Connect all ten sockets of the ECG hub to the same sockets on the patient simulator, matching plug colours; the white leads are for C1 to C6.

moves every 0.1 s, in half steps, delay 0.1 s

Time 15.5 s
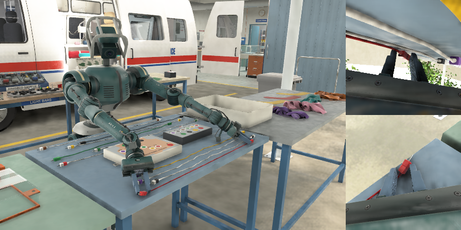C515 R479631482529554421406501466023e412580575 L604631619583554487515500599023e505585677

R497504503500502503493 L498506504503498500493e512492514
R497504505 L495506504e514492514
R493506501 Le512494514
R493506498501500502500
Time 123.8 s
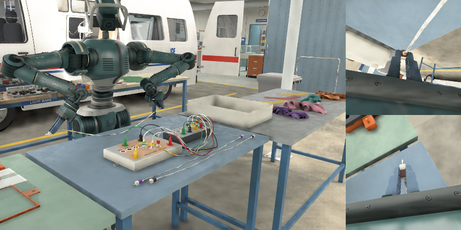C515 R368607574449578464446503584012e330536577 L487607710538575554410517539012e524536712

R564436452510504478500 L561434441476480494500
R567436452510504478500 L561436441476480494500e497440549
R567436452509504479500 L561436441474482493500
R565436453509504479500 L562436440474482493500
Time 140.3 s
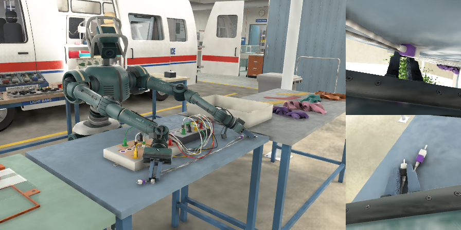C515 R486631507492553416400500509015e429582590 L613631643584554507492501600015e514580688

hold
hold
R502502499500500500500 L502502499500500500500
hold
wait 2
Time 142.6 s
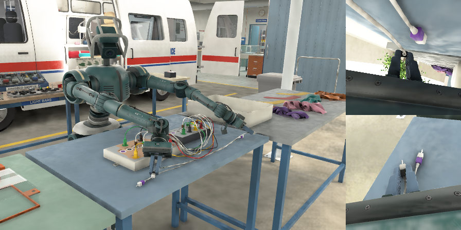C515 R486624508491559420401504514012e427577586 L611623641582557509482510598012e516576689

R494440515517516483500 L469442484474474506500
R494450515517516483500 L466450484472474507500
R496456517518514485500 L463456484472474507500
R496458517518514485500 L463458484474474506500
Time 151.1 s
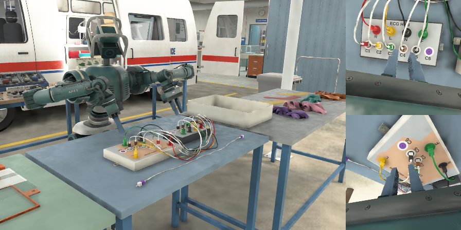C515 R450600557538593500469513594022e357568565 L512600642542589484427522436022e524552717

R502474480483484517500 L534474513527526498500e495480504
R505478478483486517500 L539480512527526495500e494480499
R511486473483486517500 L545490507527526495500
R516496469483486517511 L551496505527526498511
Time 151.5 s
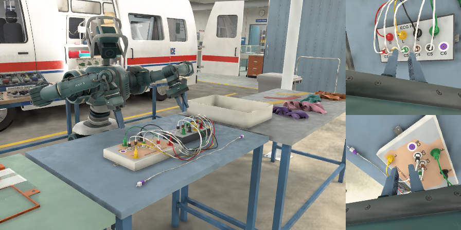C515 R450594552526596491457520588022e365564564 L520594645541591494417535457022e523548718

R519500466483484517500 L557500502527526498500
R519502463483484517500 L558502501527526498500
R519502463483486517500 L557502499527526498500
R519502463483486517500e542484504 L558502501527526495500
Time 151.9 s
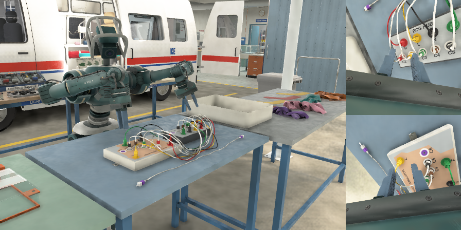C515 R454594545515597481444524579033e375562564 L532594645543590504411543483033e523548716

R519500463483484517500e541484505 L558500501527526495500
R519500463483484517500e539486506 L557500499527526498500
R519502463483486517500 L558500501527526498500
R520500462482486515500 L558500501526526497500
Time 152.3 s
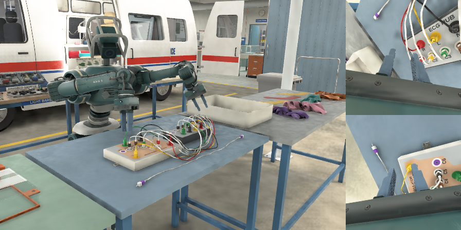C515 R458594537504595470432525569033e384559565 L545594645546588514411545510033e522547712

R522498464482484515500 L558500498526526497500
R520498465483484517500 L558500498527526498500
R519500463483486517500 L560500500527526498500
R520500462482486515500 L558500498526526497500
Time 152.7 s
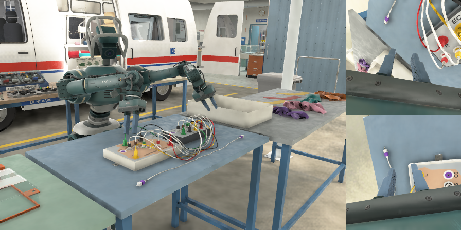C515 R462594528496591458421523557033e392557567 L558594645551583522417542536033e521548707

R520504465482484515500 L556502498526528497500
R520510468483484517500 L553510498527528498500
R521526469483484517500 L549526496527526498500
R521542472483484517500 L543540492527526495500e494518471
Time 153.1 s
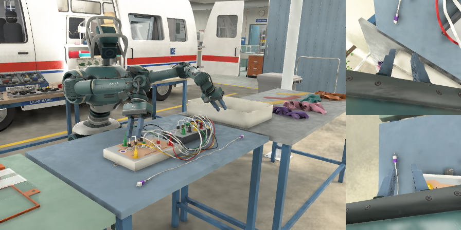C515 R467595521491584446412519544033e400557570 L571595644558577526427534560033e519549702

R518552475483486517500 L539550491527526495500e493522472
R516556476483486517500 L536554490527526498500
R518560477483484517500 L536558490527526498500
R519560476483484517500 L536558490526526497500
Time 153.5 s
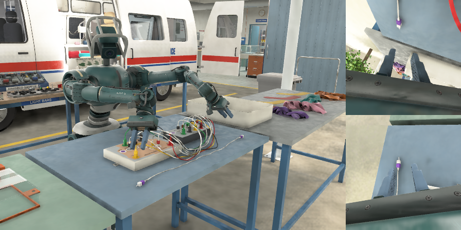C515 R471606515487574434406512532033e406562572 L580606642565570530442521579033e518555695

R518556477483486514500 L534556490524526498500
R517552480485486513500 L532554489524524498500
R514542486488488510500 L525542492519518497500
R509528489491492508500 L516528494512512498500
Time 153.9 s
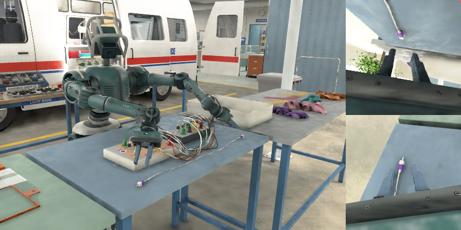C515 R475619510487564424402503520033e412570575 L587618640572563530459505591033e516565689

R506512495495496504500 L507512496506508501500
R502504499
L500500500500500500500
R500500500500500500500
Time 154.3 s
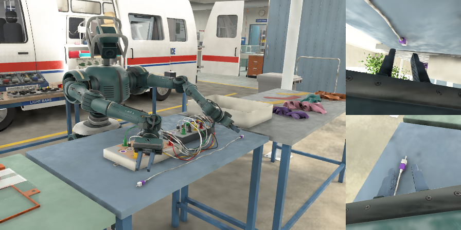C515 R476623509487560421401500516033e414573576 L590622639574561528465499594033e515568687

hold
R500500500
R499504493 L507506502
R500510484500498500500 L514512504
R501520476 L524520506499498498500
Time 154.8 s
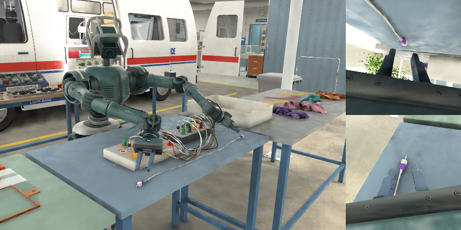C515 R476623508487560421401500516033e414573576 L590623639574561529464500593033e515568687

R500526469500496500500 L529524507
R498528470 L526528507
R499528477 L519528507
R498524486 L512524505
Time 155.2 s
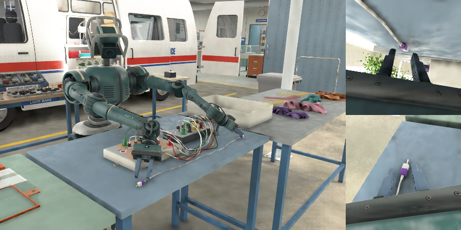C515 R476628502489560421401500514033e417577578 L596628641574560529463500593033e512575683

R501516492 L511518504502500499500
R499510496
L501504502
hold
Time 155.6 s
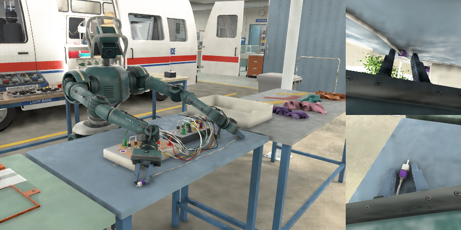C515 R475632500489560421401500514033e420580581 L598631642575560529463500593033e509580680

hold
R499506498500500500491 L501504502500500500491
hold
L500504500
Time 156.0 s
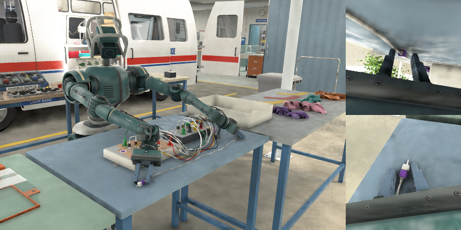C515 R475632500489560421401500514032e420580581 L598631642575560529464501593030e510579681

hold
R502506499501500502491 L500504500501500502491
hold
R498506501 L498504501
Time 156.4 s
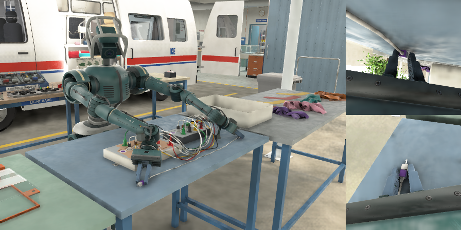C515 R476632500489560421401500514016e420580581 L598631642575560529464501593016e509580681

R498506501502500499492 L497504500501500502492
R500506503502500499492 L497504500501500502492
R498506501501500502494 L498504501500500500494
R498506501501500502494 L500504500500500500494
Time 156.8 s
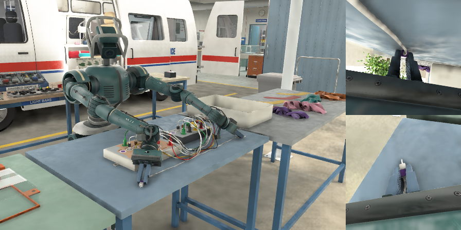C515 R476632500489560421401501514012e420580581 L598631641575560529464500593012e509580681

R498506501501500502494 L500504500501500502494
hold
hold
hold
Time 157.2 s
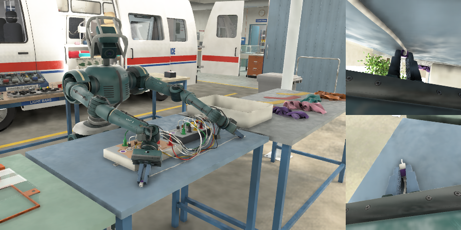C515 R476632500489560420401500513012e420580581 L598631641575560529464500593012e509580681

hold
R500492503503504497500 L496492498496496501500
R500476503508508494500 L491474495491492502500
R501448504508510488500 L485448492484486503500
R499432508510514484500e491452486 L478432490480482504500
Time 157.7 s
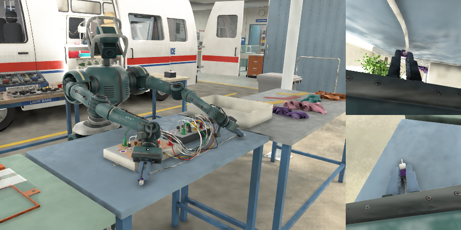C515 R476628500488563423402503517012e420579581 L596628641573562529460504592012e511577682

R499430511513518481500 L472432485475480505500
R499436514516518479500 L467440483474478503500
R498446517516518479500 L465448483473476505500e503458503
R497452518516520479500 L463452481473476505500e498458504
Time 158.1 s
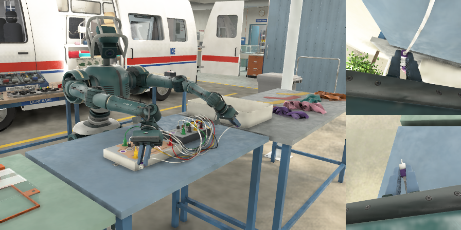C515 R476613503489572431406515530012e417569578 L590613637566569528446519582012e513567684

R495456519516520479500 L463454481473476505500
R495454519516520479500 L463454481474476506500
R495454519515518480500 L462454480474476506500
R497454518515518480500 L462456480473476505500
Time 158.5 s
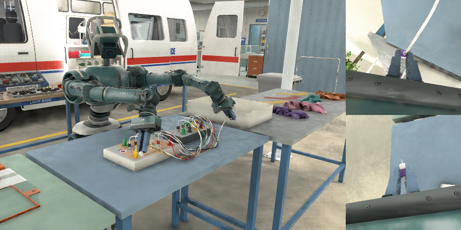C515 R475603507492581442415525547012e415563577 L582603633558578524431531565012e513558685

R497454518516520479500 L462456480473478505500
R497456521516520479500 L463454481473478505500
R492460525515520477500 L457460483473476505500
R486466530515520477500 L449466486473476505500
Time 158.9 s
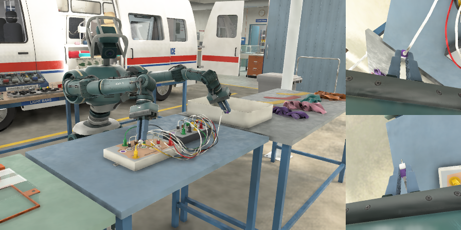C515 R475593512498588453428532562012e413557576 L573593629551584517420540544012e513552687

R480474538516520479500e445488475 L435476491473476505500
R475482545516518479500e437494472 L428480498471476506500
R470486548516518479500e434502474 L423484499471476506500e516478547
R471486550516520479500 L422486497473476505500
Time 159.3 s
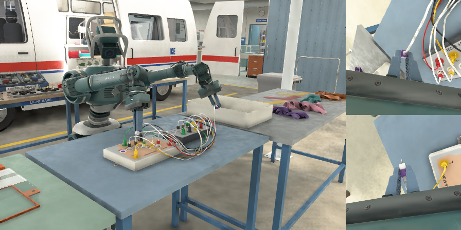C515 R470588520507592462444535575012e401555570 L558587627546589507412544519012e516548695

R471486550516520479500 L422486497473476505500
R471486550517518480500 L422486497471476506500
R470486548517518480500 L422484497471476506500
R470488548516520479500 L422486497473476505500
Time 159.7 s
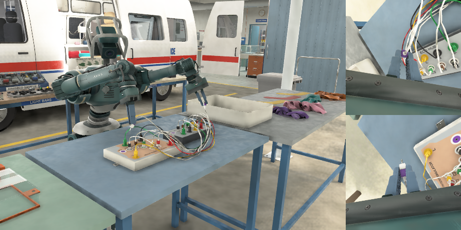C515 R463584532518594472462533586012e387557566 L541584627542591496409542494012e518545703

R470492548516520479500 L423492499474476506500
R472498547516520479500 L428498501474476506500e504494517
R473508546516520479500 L430508501471476506500
R473516543516518479500 L433516504471476506500
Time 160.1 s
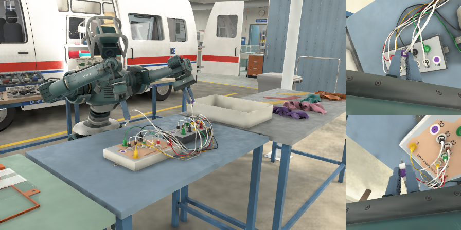C515 R457582542530593479481528594012e375560564 L524582627540590485411535469012e519544707

R473522543516518479500 L436520504473476505500
R472524542516520479500 L439522504473476505500
R474526537516520479500 L443526503473478505500
R479532534516518479500 L447532502473478505500
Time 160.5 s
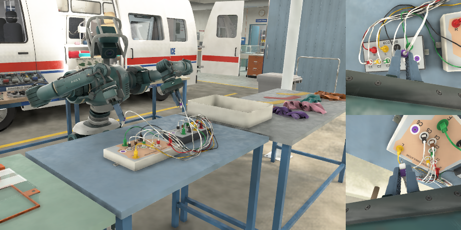C515 R451587552542589484499518598012e361566565 L510587628541587473418522448012e521546710

R488548526515516480500 L462548498474478506500e504518499
R496562514513516481500 L476562494477480506500e506526498
R504570505513516484500 L491572492480482504500
R506570501511514485500 L498572491481484503500
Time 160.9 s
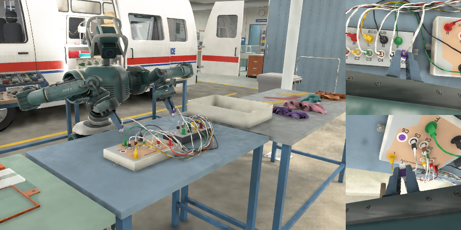C515 R449598556553584487514507599012e348570568 L503598628542583464427508432012e522550710

R504556499508510488500e481506508 L501556492484488503500
R503536497505506493500 L501534494488492502500
R502516499502502496500 L502516499
L500506500
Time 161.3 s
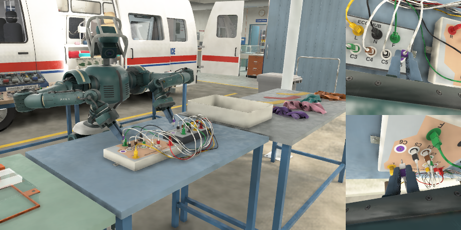C515 R450609556559580488521500598012e344572570 L503609626544580459433500426012e523558709

hold
hold
R500504500 L500506500
R500512500 L500512500
R500520500 L498520501
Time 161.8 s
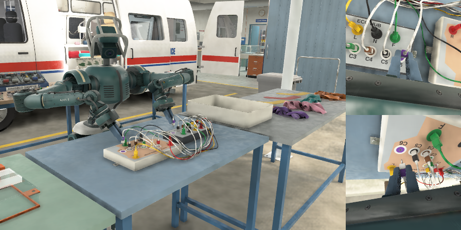C515 R450610556559580488521500598012e343573570 L503610627544580459433500426012e523559709

R498522501 L498524501
R498522501 L498526501
R500522500 L500522500
R500518500 L500518500
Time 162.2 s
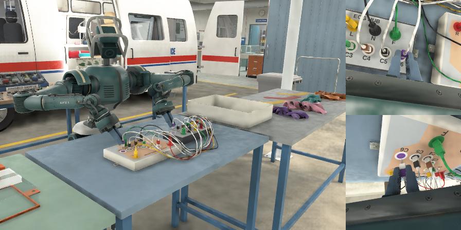C515 R450614556559580488521500598012e343574570 L503614627544580459433500426012e523562708

R500512500 L500512500
R500508500
L497504500
hold
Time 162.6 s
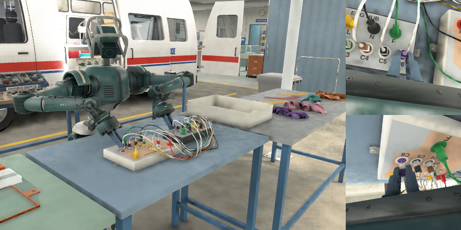C515 R450617556559580488521500598012e343574570 L503617627545580459433500426012e523563708

hold
R500516500 L497516500
R500530500 L497528500
R500534500 L497534500
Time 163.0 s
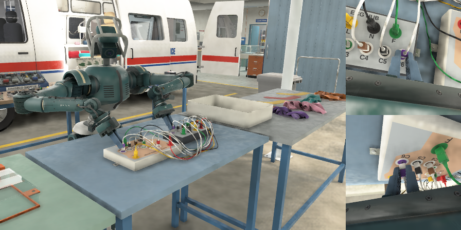C515 R450618556560579487521500598012e343575570 L503618627545579459433500426012e523564708

R500534500 L497536500
R500530500 L499536498
R500528500 L499532498e500504500
R500516500e506502498 L499520498
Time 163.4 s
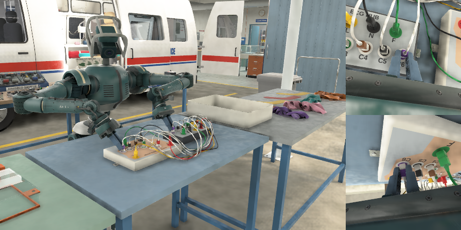C515 R450619556561578487521501598012e342575570 L503619627547578458433500426012e523565708

R500504500 L499504498
R500502500 L497500500
hold
hold
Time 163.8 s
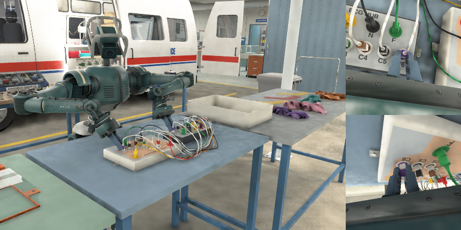C515 R450619556559579488521500598012e343575570 L503619627545580459433500426012e523563708

hold
L497506500
L497510500
L497514500
L497520500
L497524500
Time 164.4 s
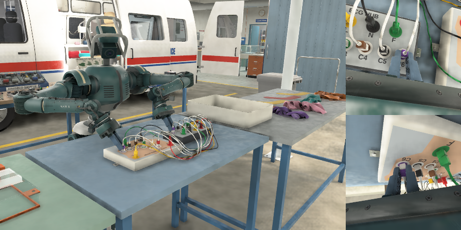C515 R450619556559579487521500598012e343575570 L503619627545579459433500426012e523564708

L497530500
L497534500
L497538500
L497538500
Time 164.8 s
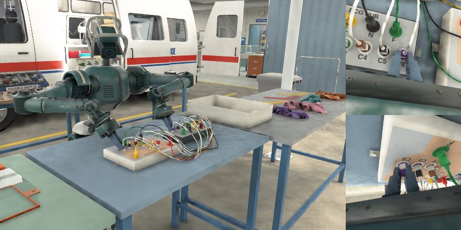C515 R450619556560579487521500598012e343575570 L503620627546578458433500425012e523564707

hold
hold
hold
hold
L497516500
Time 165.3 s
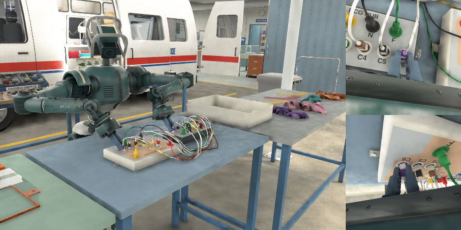C515 R450619556560579487521500598012e343575570 L503620627547577458433500426012e523565707

L497500500
L496496501
hold
hold
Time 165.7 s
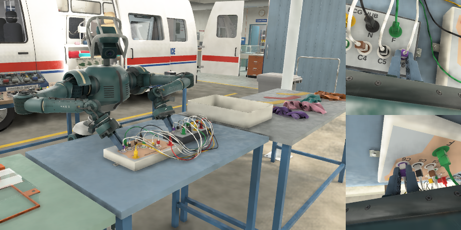C515 R450619556559580488521500598012e343575570 L503620626545580459433500426012e523565708

L500500500500500500500
hold
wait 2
R498500501501500502510 L498500501500500500510
hold
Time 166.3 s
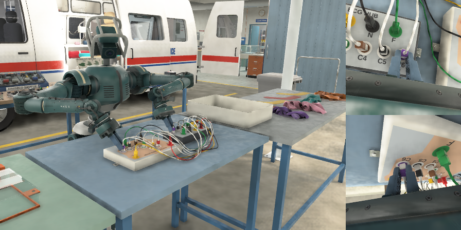C515 R450619556559580488520500598012e343575570 L503620627545580459433500426013e523565708

hold
hold
R499496498 L498496501
R493490501 L494486505
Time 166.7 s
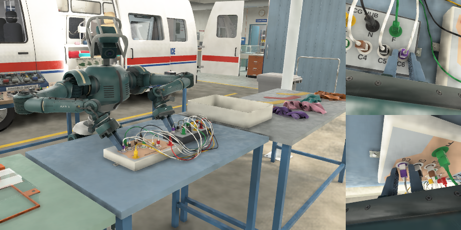C515 R449619556559580488520499598022e343575570 L503620627545580459433500426022e523565708

R484478503 L486474512501500502500
R474464506 L479462518
R466450510500500503500 L474450525503500503500
R461438512501500504500 L473438530504500505500
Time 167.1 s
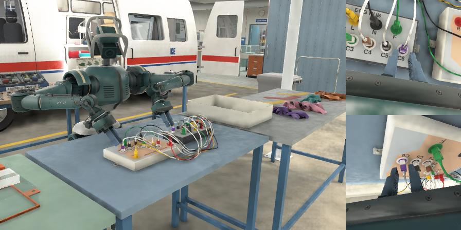C515 R445613557559580488521500598022e340573571 L499613630544580460433500426022e523562709

R458432512502500509500 L477432535505498506500e496458514
R455428512502500512500 L479428541508498509500e496454524
R449430511503500513528 L482430547509500511528e497456534
R441434508504500515500 L487434556510500512500e499466543
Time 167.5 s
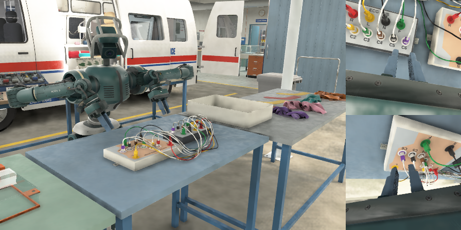C515 R435598560553584489521500598022e335569574 L494598638540584464433499426022e523553713

R436440501503500516500 L490440563512500511500
R435446497502500514500 L491446565511500509500
R442454496503500513500 L493454558508500509500
R456466498503498510500 L496466542506500508500
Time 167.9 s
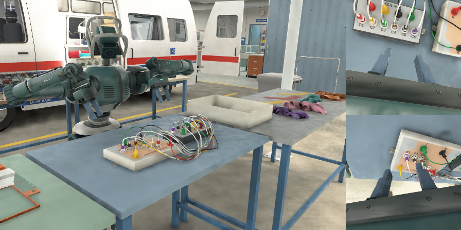C515 R421585560544589490521500598050e330566576 L492585652533589470433500426050e523547723

R475480498 L501480526
R489494499 L502492509503500503500
L501498502501500502500
R502500499
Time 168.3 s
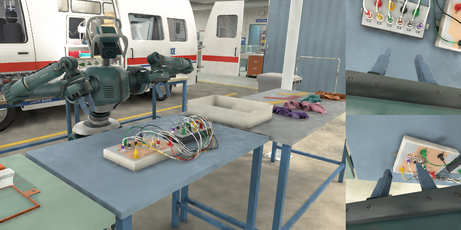C515 R416581560541591492520500598050e329566577 L492581657530591472433499426050e523545728

L500502500
hold
hold
hold
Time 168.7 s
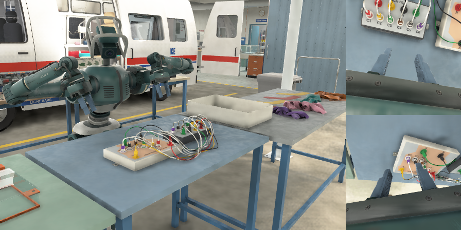C515 R417581560541591492520500598050e329566577 L492581657530591472433500426050e523545728

hold
hold
hold
hold
